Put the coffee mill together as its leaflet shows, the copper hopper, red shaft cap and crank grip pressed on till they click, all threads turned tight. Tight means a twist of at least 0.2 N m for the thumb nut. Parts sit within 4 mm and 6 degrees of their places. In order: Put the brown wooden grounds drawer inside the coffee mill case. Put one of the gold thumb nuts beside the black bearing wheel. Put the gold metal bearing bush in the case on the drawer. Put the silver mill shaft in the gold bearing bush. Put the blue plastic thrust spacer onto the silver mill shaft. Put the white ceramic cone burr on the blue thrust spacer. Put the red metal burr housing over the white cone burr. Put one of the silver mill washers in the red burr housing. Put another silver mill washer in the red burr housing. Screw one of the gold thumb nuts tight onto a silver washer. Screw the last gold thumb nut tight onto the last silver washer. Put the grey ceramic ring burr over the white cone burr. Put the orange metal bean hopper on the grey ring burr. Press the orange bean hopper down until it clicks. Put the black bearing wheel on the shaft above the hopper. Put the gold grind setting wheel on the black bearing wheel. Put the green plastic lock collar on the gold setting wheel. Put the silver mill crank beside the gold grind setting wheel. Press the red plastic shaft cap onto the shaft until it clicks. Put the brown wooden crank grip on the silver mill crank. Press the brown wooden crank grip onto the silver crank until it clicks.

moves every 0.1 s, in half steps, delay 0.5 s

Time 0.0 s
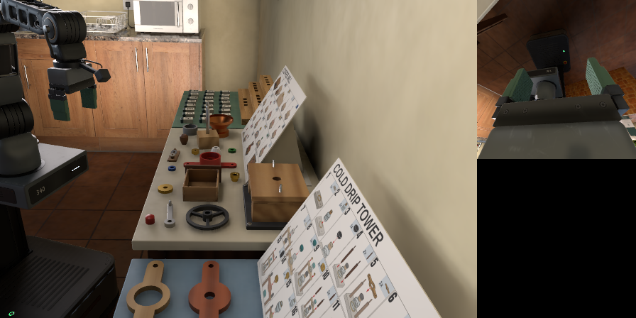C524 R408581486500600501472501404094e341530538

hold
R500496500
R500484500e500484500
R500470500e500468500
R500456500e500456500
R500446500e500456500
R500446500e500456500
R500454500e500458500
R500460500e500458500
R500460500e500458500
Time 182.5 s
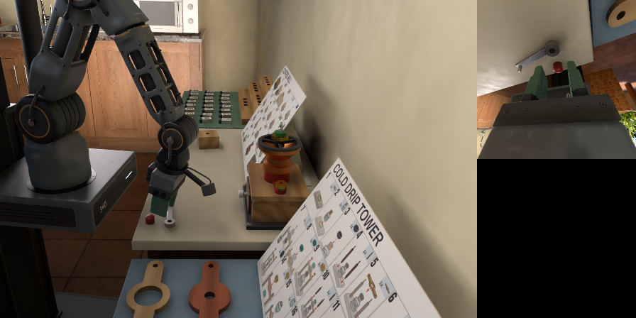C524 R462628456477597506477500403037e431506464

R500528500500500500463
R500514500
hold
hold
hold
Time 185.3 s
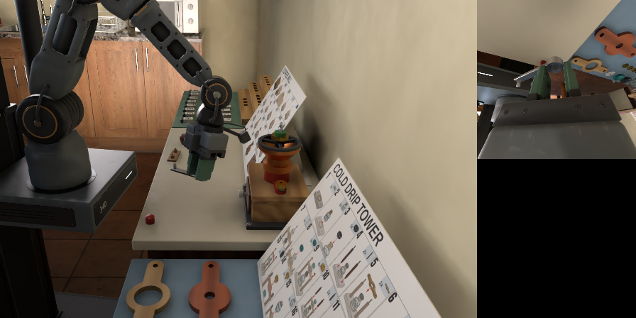C524 R484608463482597484568501427025e428504472

R565452521500418500500
R565452523500418498500
R565450523500418498500
R565450523500418500500
R563450521500420500500
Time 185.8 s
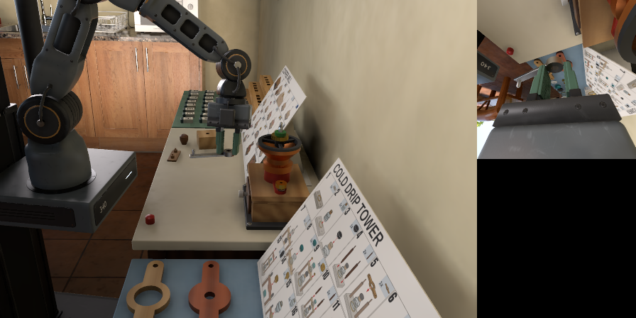C524 R501595468498597476600501493025e428505474

R561454521500422500500
R555458520500430500500
R541468516500446500500
R527478511500464500500
R512488503500482498500
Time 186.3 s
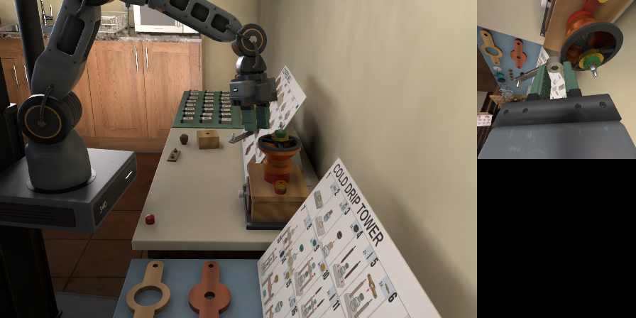C524 R518582474515597481579500562025e431506475

hold
hold
hold
R510514500498500502500
R520530499
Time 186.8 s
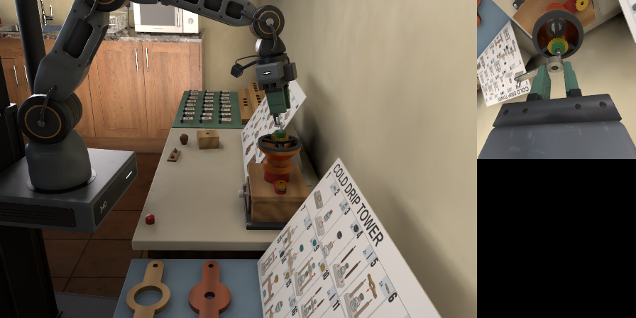C524 R530573479522597492535500594025e436508475

R520534501498502502500
R510528500
R502522500
R500524498
R498522498
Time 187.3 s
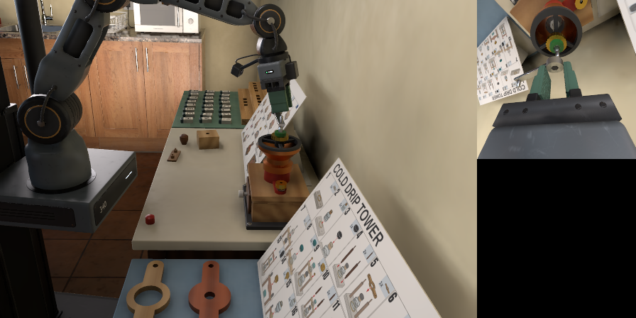C524 R531573479523597492533500595025e437509475

R498520498500500498500
R498512500
hold
hold
hold
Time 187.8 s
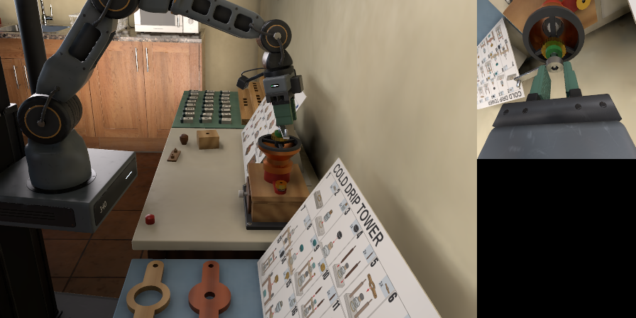C524 R534581479522597491533501594025e441511476

R500500500502500500515
hold
R500500498500500500500
hold
hold
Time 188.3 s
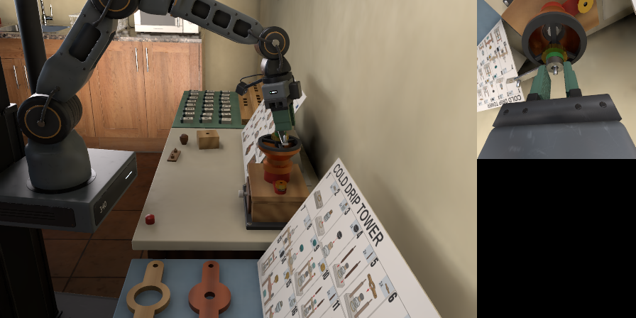C524 R534584479523597491533501594025e441511476

hold
R500488500
R500470500
R486456497500504504493
R460454492502510510500
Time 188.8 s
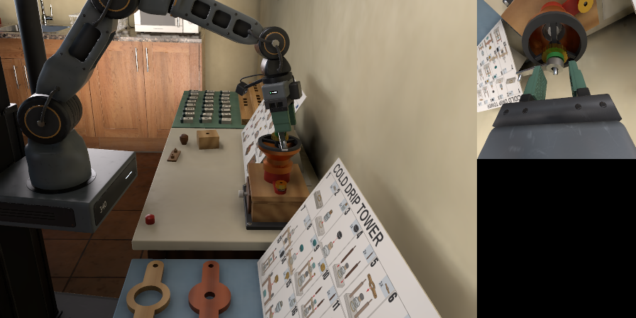C524 R534584478523597491533500594040e441511476

R429476483505516518500
R405516478507522524500
R393552475509526528500
R391566475509526528500
R391568475511526528500
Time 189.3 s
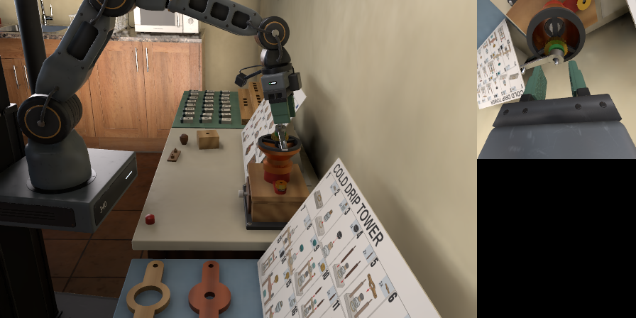C524 R532577478521597491535501594040e439510476

R393568477511526528500
R393570477513526527500
R393570479515524525500
R393568479515524523500
R393568479515524523500
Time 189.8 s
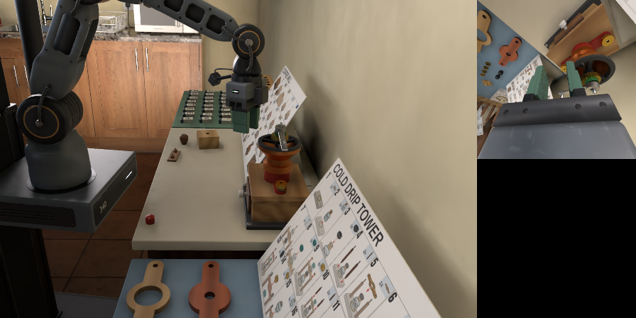C524 R507585472499600496553504585033e429505473

R395568479517524523500
R399570478519522521500
R407570482517520517500
R417568486515518515500
R439560489511514512500
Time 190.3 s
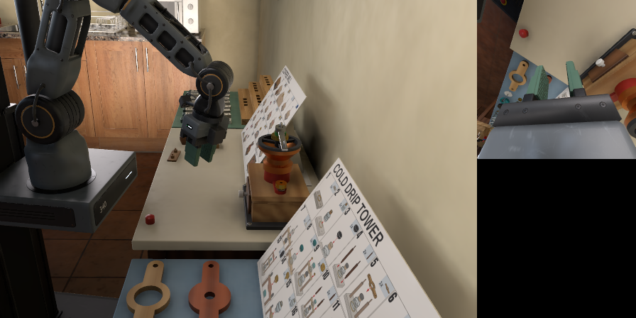C524 R479603466478597511569508572033e424503469

R464548492506508508500
R484532497
hold
R500502500500500500500
hold
